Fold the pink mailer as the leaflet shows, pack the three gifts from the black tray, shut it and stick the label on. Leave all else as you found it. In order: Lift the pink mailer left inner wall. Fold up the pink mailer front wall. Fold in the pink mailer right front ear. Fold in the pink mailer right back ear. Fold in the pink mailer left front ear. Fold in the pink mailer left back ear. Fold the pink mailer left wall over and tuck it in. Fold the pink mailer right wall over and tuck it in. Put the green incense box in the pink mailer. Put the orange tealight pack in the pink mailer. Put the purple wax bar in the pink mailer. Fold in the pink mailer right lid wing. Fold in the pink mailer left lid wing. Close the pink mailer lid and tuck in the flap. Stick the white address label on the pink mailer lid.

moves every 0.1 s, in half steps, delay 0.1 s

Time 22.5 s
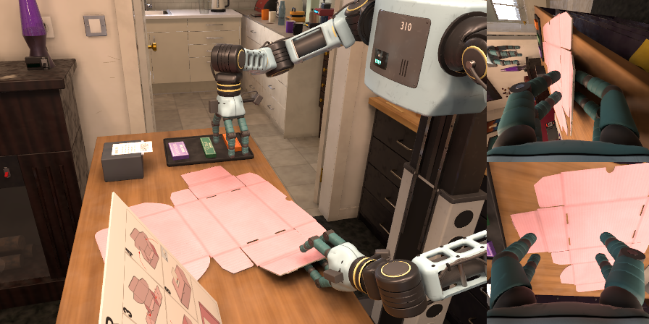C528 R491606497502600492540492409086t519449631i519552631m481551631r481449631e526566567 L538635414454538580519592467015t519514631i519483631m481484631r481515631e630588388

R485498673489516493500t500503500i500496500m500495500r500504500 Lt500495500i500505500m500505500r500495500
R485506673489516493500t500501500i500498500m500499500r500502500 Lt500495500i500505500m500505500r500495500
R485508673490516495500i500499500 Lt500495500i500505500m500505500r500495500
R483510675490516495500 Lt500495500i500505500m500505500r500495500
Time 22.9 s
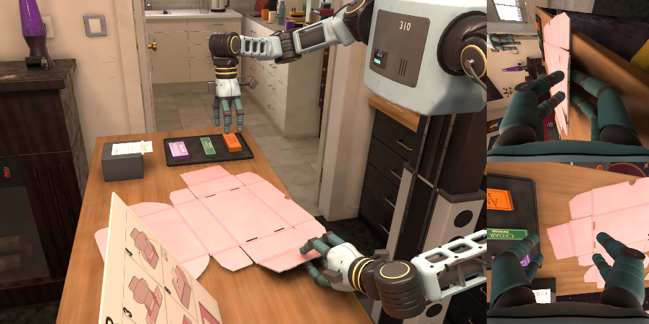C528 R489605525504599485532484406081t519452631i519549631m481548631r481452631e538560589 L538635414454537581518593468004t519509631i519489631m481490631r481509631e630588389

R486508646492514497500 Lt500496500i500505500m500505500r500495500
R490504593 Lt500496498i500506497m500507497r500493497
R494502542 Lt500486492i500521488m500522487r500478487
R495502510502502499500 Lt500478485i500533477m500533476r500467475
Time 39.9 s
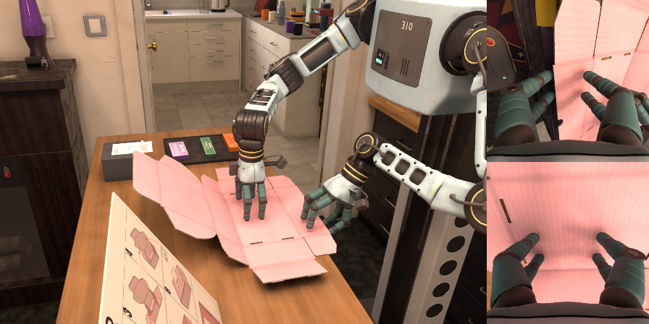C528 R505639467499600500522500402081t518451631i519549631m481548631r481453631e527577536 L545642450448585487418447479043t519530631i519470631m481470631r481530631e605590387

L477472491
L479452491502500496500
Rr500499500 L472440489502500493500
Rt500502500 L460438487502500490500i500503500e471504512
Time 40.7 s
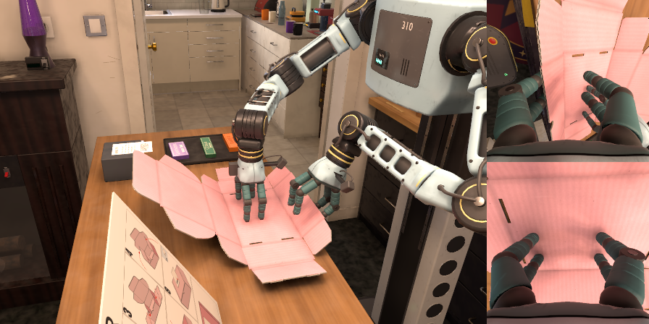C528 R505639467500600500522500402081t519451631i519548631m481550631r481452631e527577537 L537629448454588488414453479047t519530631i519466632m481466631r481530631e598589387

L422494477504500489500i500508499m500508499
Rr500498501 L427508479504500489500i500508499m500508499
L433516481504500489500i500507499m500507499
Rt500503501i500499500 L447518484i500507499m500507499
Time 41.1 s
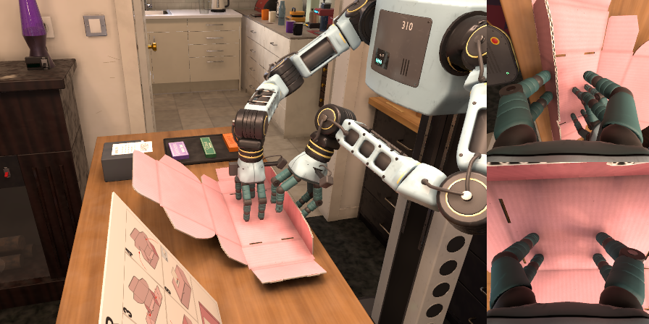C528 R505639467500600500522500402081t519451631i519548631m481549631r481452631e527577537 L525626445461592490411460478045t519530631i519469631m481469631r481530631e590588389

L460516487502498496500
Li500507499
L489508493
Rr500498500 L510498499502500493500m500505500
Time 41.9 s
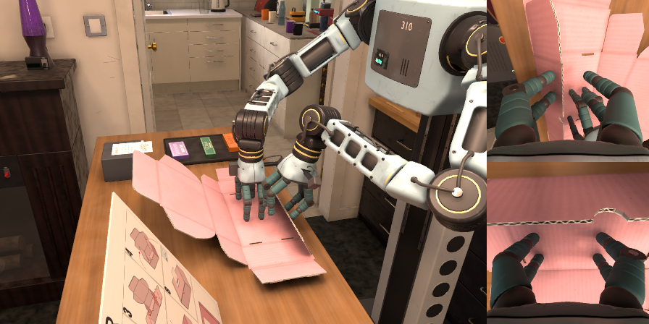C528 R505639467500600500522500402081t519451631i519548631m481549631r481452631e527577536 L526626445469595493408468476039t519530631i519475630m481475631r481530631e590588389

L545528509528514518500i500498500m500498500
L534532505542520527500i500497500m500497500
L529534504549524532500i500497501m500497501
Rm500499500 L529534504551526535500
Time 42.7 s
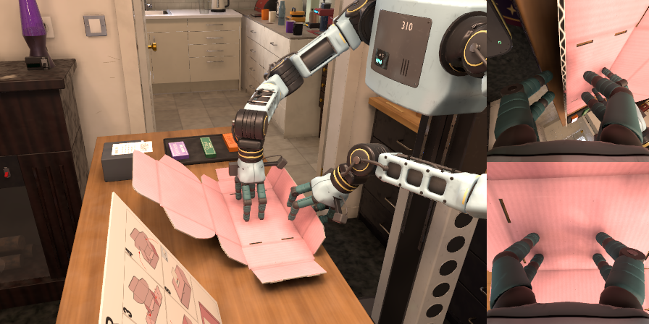C528 R505639467500600500522500402081t519451631i519548631m481549631r481452631e527577536 L537633449448577535415452479043t519530631i519470631m481470631r481530631e615576372

hold
hold
hold
Ri500501501 Lt500495500i500505500m500505500r500496500
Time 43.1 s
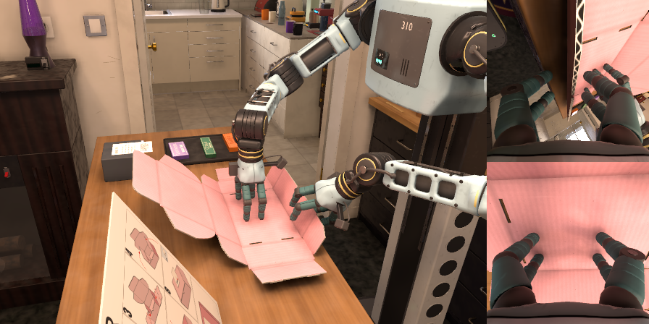C528 R505639467500600500522500402081t519451631i519548631m481549631r481452631e527577536 L538634449447576538415451478043t519530631i519470631m481470631r481530631e615575372

hold
Rm500500501 Lt500495500i500505500m500505500r500496500
Rt499503500 Lt500495500i500505500m500505500r500496500
Rm500501500 Lt500495500i500505500m500505500r500496500
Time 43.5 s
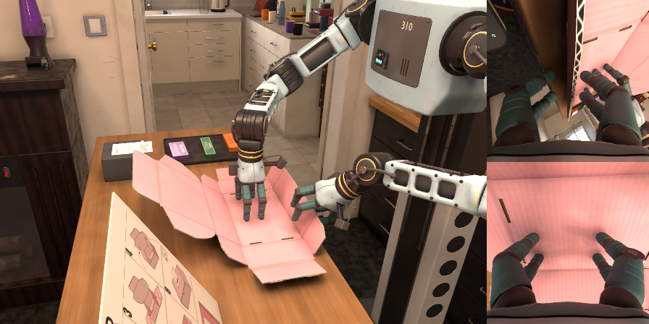C528 R505639467500600500522500402081t519451631i519548631m481548631r481452631e527577537 L538634449447576538415451478031t519524631i519476631m481476631r481526631e615575371

Rr500495500 Lt500495500i500505500m500505500r500496500
Rm500500499 Lt500495500i500505500m500505500r500496500
Lt500495500i500505500m500505500r500496500
Rt500503501 Lt500495500i500505500m500505500r500496500
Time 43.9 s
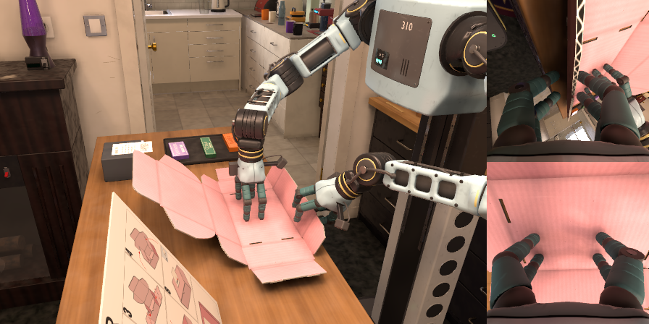C528 R505639467500600500522500402080t518452631i519548631m481549631r481452631e527577537 L538634449447576538415451478019t519517631i519482631m481482631r481521631e615575371

Lt500495500i500505500m500505500r500496500
Rt500502501 Lt500495500i500505500m500505500r500496500
Ri500502500r500495500 Lt500495500i500505500m500505500r500496500
Lt500495500i500505500m500505500r500496500
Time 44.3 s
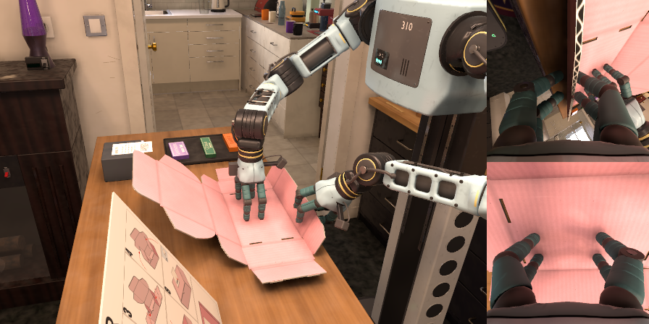C528 R505639467500600500522500402080t518452631i519548631m481548631r481451631e527577536 L538634449447576538415451478008t519512631i519487631m481487631r481517631e615575371

Lt500495500i500505500m500505500r500496500
Rt501502500 Lt500495500i500505500m500505500r500496500
Ri500502500 Lt500500499i500505500m500505500r500496501
Li500500499m500499500r500496501
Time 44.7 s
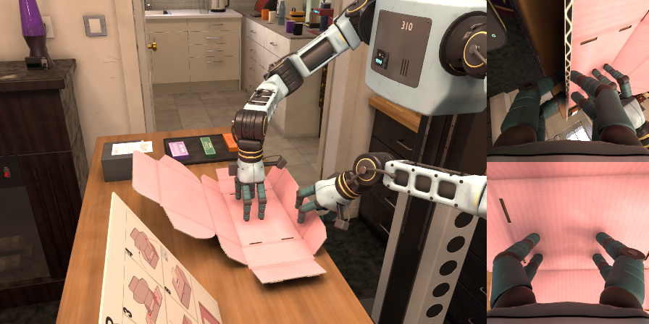C528 R505639467500600500522500402080t518452631i519548631m481548631r481450631e527577536 L538634449447576538415451479000t519508632i519492632m481491632r481512631e615575371

Lt500500499i500499499m500499499r500495500
Rr500497499 Lr500494500
Rt501501500 Lt500497499i500506498m500506498r500494498
Lt500487493i500521489m500522489r500481489
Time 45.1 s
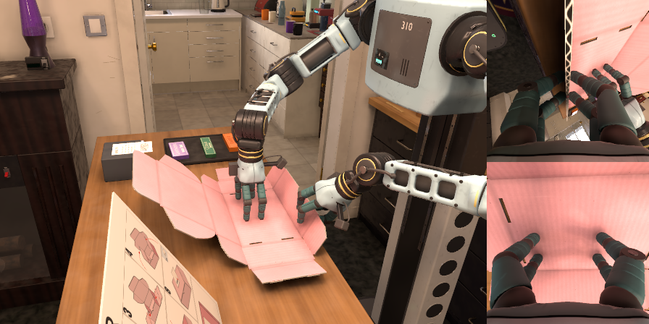C528 R505639467500600500522500403080t519452631i519549631m481548631r481450631e527577536 L538634449447576538415451478002t519508631i519490631m481490631r481508632e615575371

Rm500500501r500499500 Lt500479487i500533478m500534478r500469477
Rt500500501 Lt500477485i500536473m500536473r500465472
Rr500501501 Li500535474r500466473
hold
Rr500502500
Rr500503500
Rt500499501
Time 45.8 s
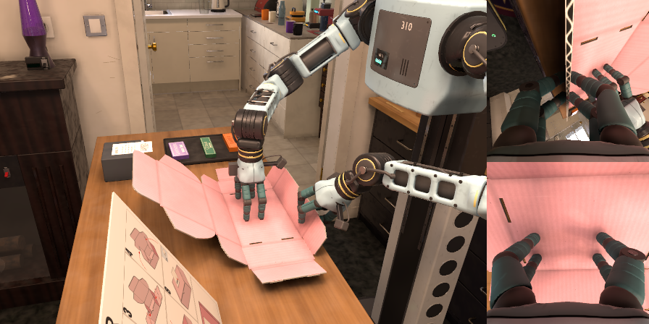C528 R505639467500600500522500402080t519452631i519549631m481548631r481450631e527577537 L538634449447576538415451479000t519506629i519494630m481493630r481506630e615575372

Rr500503500
hold
Rr500501500 L495502494500500494500
L489502493504500483500
Rm500501500 L485502492506500474500
L481502490508500467500e464508504
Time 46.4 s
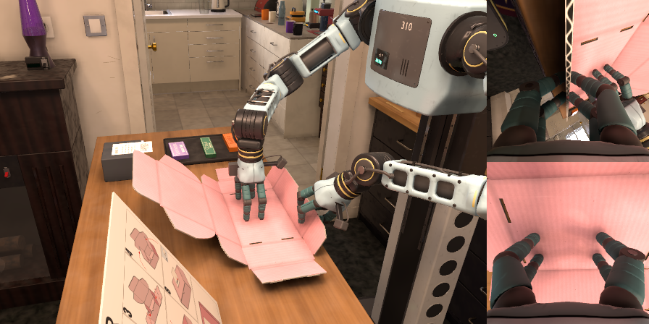C528 R505639467500600500522500402080t518452631i519549631m481548631r481452631e527576536 L537634449450577539413455478000t519506629i519494630m481493630r481506630e613575371

Rt500498500 L478502490509500464500
L478504490510500462500
L475504490510500462500
L475506490510500462500
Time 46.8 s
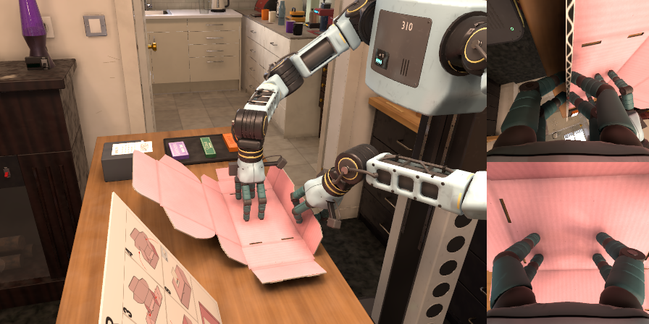C528 R505639467500600500522500402080t518452631i519549631m481548631r481452631e527577536 L535633449466583543406474476000t518506629i519494630m481493630r481506630e607576372

R499518498 L475506490507500462500
R499508498 L475506490507500462500
R499488498t501498500r500499500 L478506490507500468500t500479487r500467474
R499462498 L482508492
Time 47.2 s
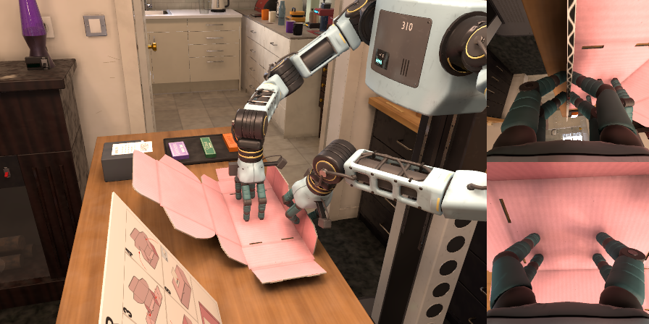C528 R505639467500600500522500402081t518452631i519549631m481549631r481452631e527577537 L533633448483586547403495475000t518506629i519494630m481493630r481506630e599577374

R497448497
R497458497t500501500i500499500
R499480498
hold
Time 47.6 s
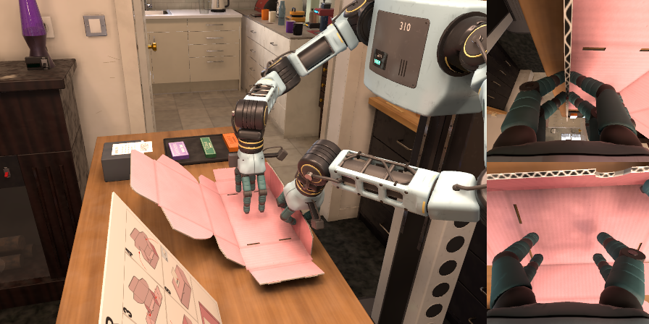C528 R505632467500600500522500402083t519451631i519550631m481549631r481451631e526575538 L531633448488587549403501475000t518506629i519494630m481493630r481506630e598577374

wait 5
Li500535473m500536472
hold
hold
R497484497t500505500i500495500m500495500r500505500 L510508481
R499462498 L524508464
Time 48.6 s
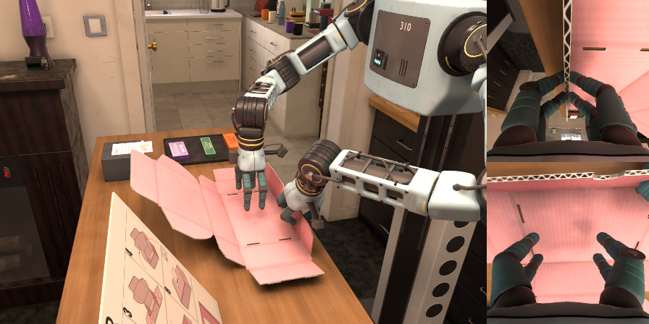C528 R505632467500600500522500402081t519451631i519549631m481549631r481451631e526575538 L531633448488587549403501475000t518506629i519494630m481493630r481506630e598577374

R500444500t500505500i500495500m500495500r500505500 L534508447
R504438502497500500500t500505500i500495500m500495500r500505500e488480532 L537508445500502497500
R511440509493500498500t500505500i500495500m500495500r500505500 L527508458
R515446521486500496500t500505500i500495500m500495500r500505500
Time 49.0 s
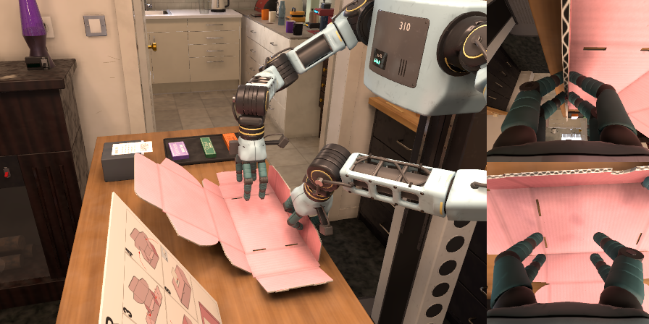C528 R506623468500600499522499402068t519458631i519543631m481543631r481457631e524572541 L536633441488586549403501475000t518506629i519494630m481493630r481506630e604572369

R523456533482498494500t500505500i500495500m500495500r500505500
R529464541478498493500t500505500i500495500m500495500r500505500
R533474545474498491500t500505500i500495500m500495500r500505500
R537480547471500491500t500505500i500495500m500495500r500505500
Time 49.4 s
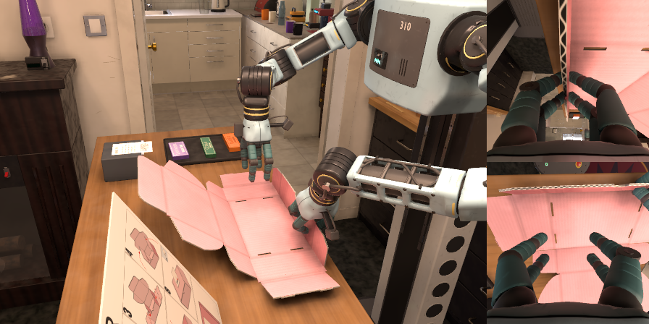C528 R510615473502599488522488403057t519465631i519537631m481537631r481463631e525572553 L537633439489587549403501476000t518506629i519494630m481493630r481506630e605571369

R540488550471500491500t500505500i500495500m500495500r500505500
R541492551469498492500t500505500i500495500m500495500r500505500
R543498553469498492500t500505500i500495500m500495500r500505500
R543502553469498492500t500505500i500495500m500495500r500505500
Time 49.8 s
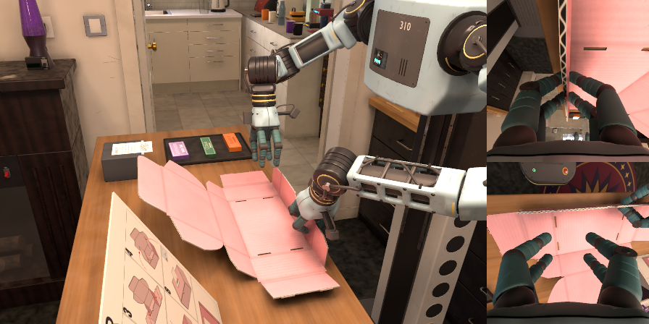C528 R517612481506596471522471407045t519471631i519532631m481532631r481468631e532573569 L537633439489587549403501476000t518506629i519494630m481493630r481506630e605571369

R541508551469498492500t500505500i500495500m500495500r500505500
R541512551470498489500t500505500i500495500m500495500r500505500
R540518550471498491500t500505500i500495500m500495500r500505500
R539524548471498491500t500505500i500494500m500495500r500505500 Lt500479488m500536471r500467475
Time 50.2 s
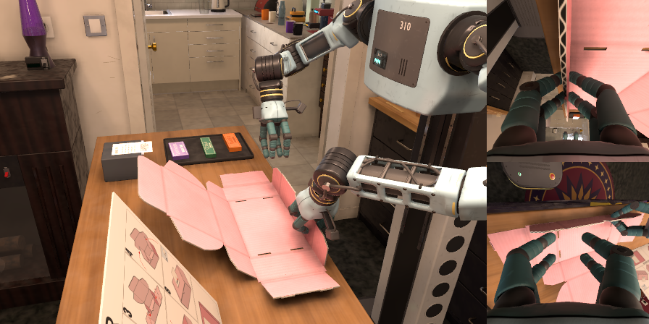C528 R524612490511589455521454414033t519477631i519526631m481526631r481474631e542570586 L537633439489587549403501476000t518506629i519494630m481493630r481506630e605571369

R536532545472498492500t500505500i500494500m500495500r500505500
R534540542474500494500t500505500i500494500m500495500r500505500
R527548538476500494500t500505500i500494500m500495500r500505500
R522554531482500494500t500505500i500494500m500495500r500505500
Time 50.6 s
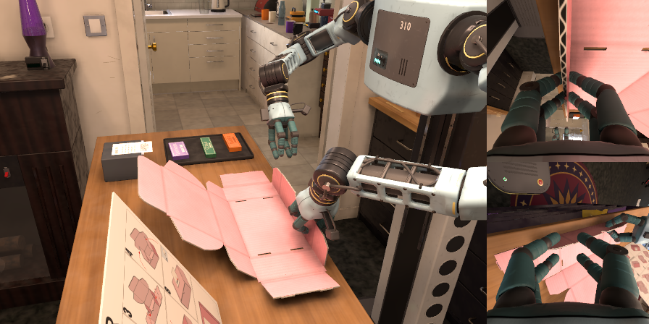C528 R530617498514580442520440422020t519483631i519520631m481521631r481480631e552563597 L537633439489587549403501476000t518506629i519494630m481493630r481506630e605571369

R517560523486500496500t500505500i500494500m500495500r500505500
R512562514490500498500t500505500i500494500m500495500r500505500
R506566508t500505500i500494500m500495500r500505500
R504562502t500505500i500494500m500495500r500505500
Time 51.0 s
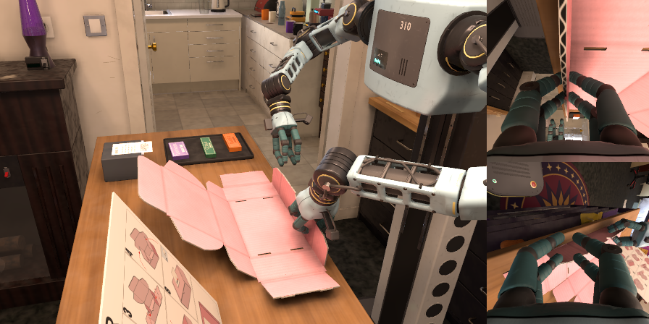C528 R533625501516575436518434427009t519489631i519514631m481516631r481485631e555562599 L537633439489587549403501476000t518506629i519494630m481493630r481506630e605571369

R502548499t500505500i500494500m500495500r500505500
Rt500504500i500494500m500495500r500505500
Rm500495500r500505500
Rm500495500r500505500
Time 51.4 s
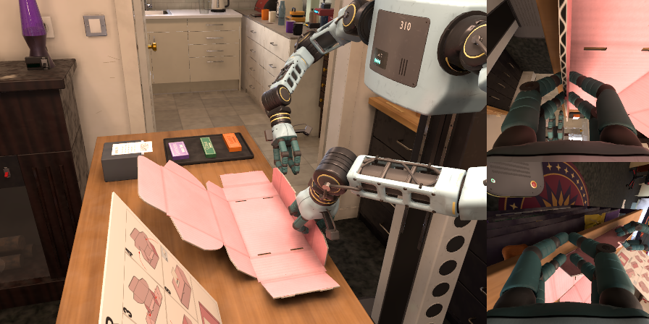C528 R534633502516574435518433428000t519494632i519508632m481510631r481490631e557564598 L537633439489587549403501476000t518506629i519494630m481493630r481506630e605571369

Rt500504499i500495498m500497499r500502499
Rt500505498i500492497m500495498r500504498
Rm500496498
hold
R499500496
Ri500493497
hold
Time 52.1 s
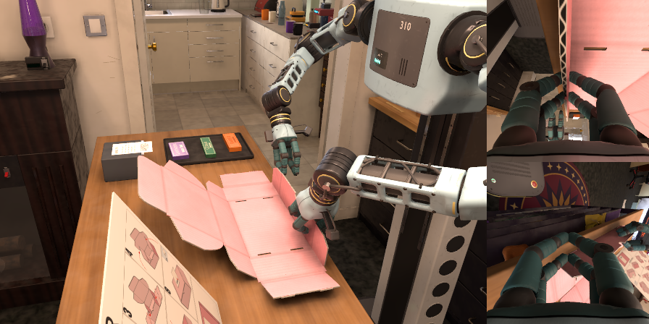C528 R534633502516575435518433428000t519495632i519507632m481506631r481493631e557564599 L537633439489587549403501476000t518506629i519494630m481493630r481506630e605571369

Rt500503498
Ri500494497m500496498
Rr500504498
Ri500494497
L499508496502500496500
L498508494502500487500
L498506494506500479500m500537470r500468476
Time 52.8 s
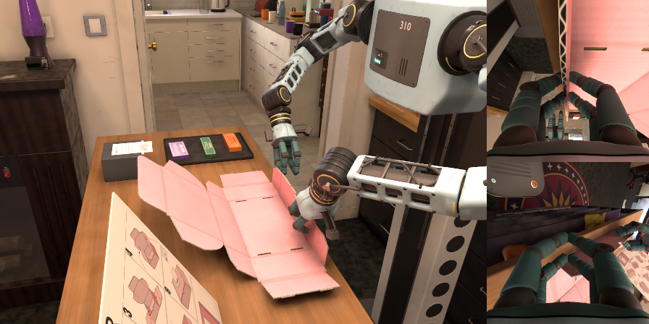C528 R534633502516575435518433428000t519494631i519506632m481506631r481493630e557564599 L537633439490586549403502476000t518506629i519494630m481493630r481506630e604571369

Ri500495497 L498506494506500476500
Rt500503498 L499506496506500479500
L500506497503498485500
hold
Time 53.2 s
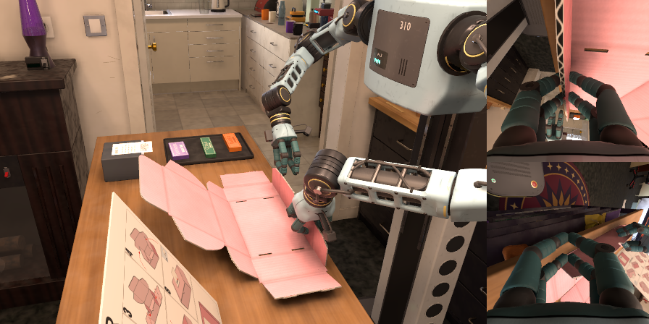C528 R534633502516575435518433428000t519494631i519507631m481506631r481493630e557564599 L537633439499586552404513476000t518507629i519494630m481493630r481506630e601573371

R499502496t500502499
Ri500495498 L500506497502500499500
L497506497502500499500
Ri500496498
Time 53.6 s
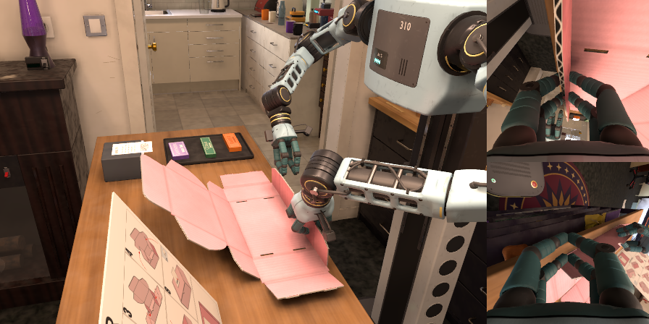C528 R534632502516575435518433428000t519494631i519506631m481506631r481493630e557564599 L537633439501585552404515476000t518506629i519494630m481493630r481506630e601573371

hold
hold
R473506486499498498500 L503508497498500507500
R448508476499496498500m500497498 L504508499496500514500
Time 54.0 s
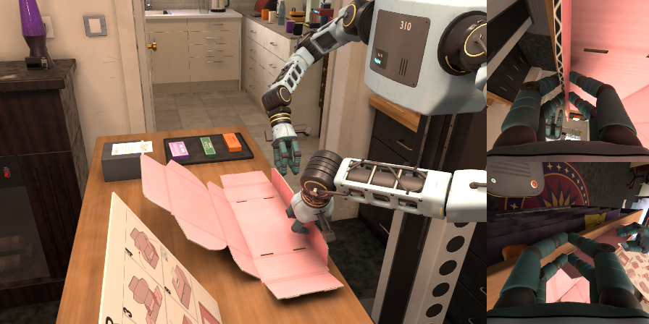C528 R534633502516575435518433428000t519494631i519507631m481506631r481493630e557564599 L537633439501585552404515476000t518506629i519494630m481493630r481506630e601573371

R432510469 L507508499496500517500
R428508464500496500500r500503499 L507508499497500515500
R430506458 L504508499498500510500
R432504445
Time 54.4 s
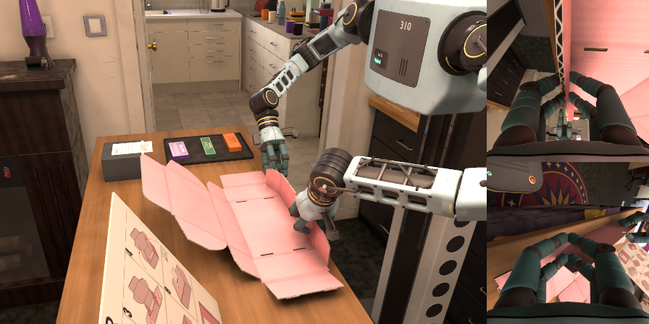C528 R524634498518574435520433429000t519494631i519507631m481507630r481494630e553570593 L538633439493586550403506475000t518506629i519494630m481494630r481506630e604572369

R443504430
R457502416t500502499
R479502410i500496498m500497499
R498502412
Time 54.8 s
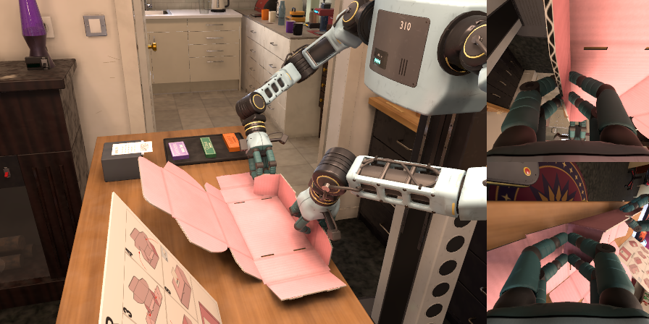C528 R515634485519574435520433429000t519494631i519506631m481506630r481493631e546579581 L538633439491586550403505475000t518506629i519494630m481494630r481506630e605571369

R513502420e486516465 Li499535472r499467476
R524502427i500498499 Lr499467476
R530502440t500502499 Lm499537469r499467476
R532504454 Lt501480488r499467476
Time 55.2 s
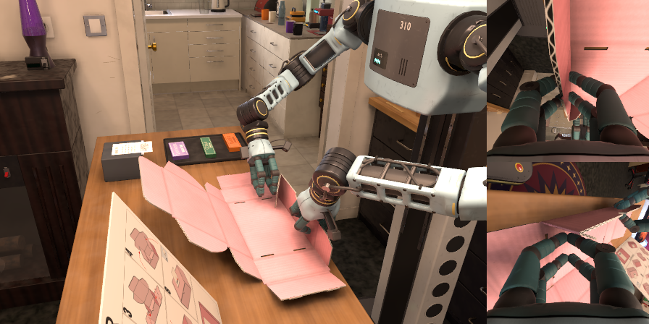C528 R518634474518574435520433429000t519493631i519506630m481507630r481493631e543582573 L538633439491586550403505475000t518506629i519494630m481494630r481506630e605571369

R523502472
hold
R497504497t500510495i500486493m500486493r500514493
R485504510t500516491i500478487m500478487r500522487
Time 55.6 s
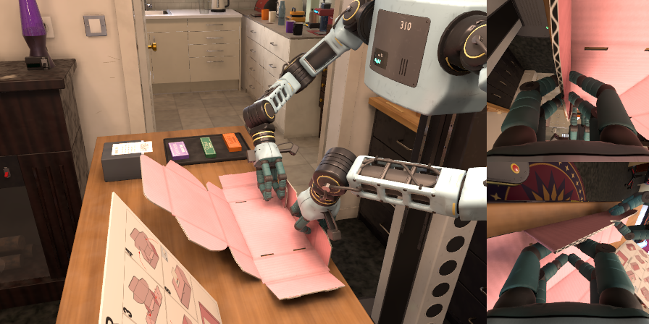C528 R521634471518574435520433429000t519493630i519505630m481506630r481494630e543583572 L539633439492586550403505476000t519507629i519494630m481494630r481506630e605571369

R467504544t500519490i500474483m500474484r500526484
R450504580t500516492i500476486m500478487r500522487
R438504609t500517491i500474484m500476485r500524485
R425502619t499520489i500471481m500473482r500527482
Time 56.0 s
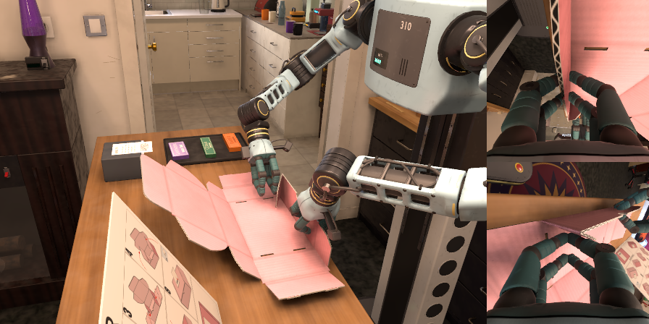C528 R515634481518574435520433429000t519495630i519505630m481505630r481495630e544580578 L539633439492586550403505476000t519507629i519494630m481494630r481506630e605571369

R401502608t499522487i500468477m500470479r500530478
R378502588t500524485i500465474m500467476r500533475
R368502558t500525484i500464472m500466474r500534474
R377502531t500522486i500467475m500470477r500531477
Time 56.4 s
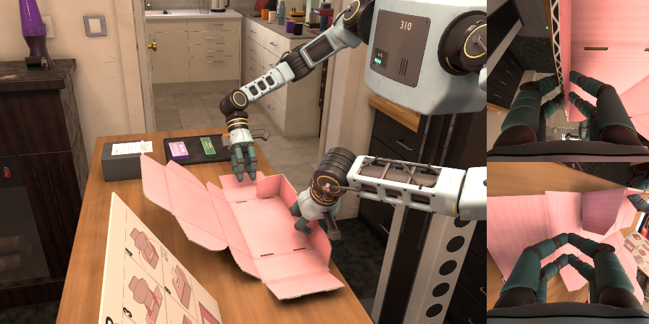C528 R498634497518574435520433429000t519495630i519505630m481504630r481495630e542576580 L539633439492586550403505476000t519507629i519494630m481494630r481506630e605571369

R414502513t500516491i500475484m500478485r500523485
Rt500510495i500483491m500487492r500514492
Rt500503498i500493496m500496497r500504497
Rt500500499i500498498m500501499r500499499
